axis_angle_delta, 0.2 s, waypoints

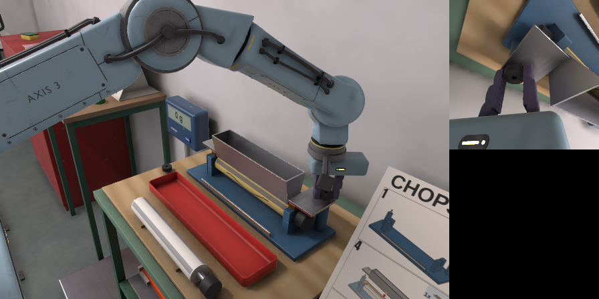R 712 -163 118, 0 0 -100, -77 63 0, 26. Base. Camera 213 -495 533, 53 69 -49, 79 -61 1

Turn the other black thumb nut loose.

position: -0.1 0.1 0.0; rotation: 0.05 -0.02 -1.00 0.3; gripper: 3.6
base: 0.0 0.1 0.0
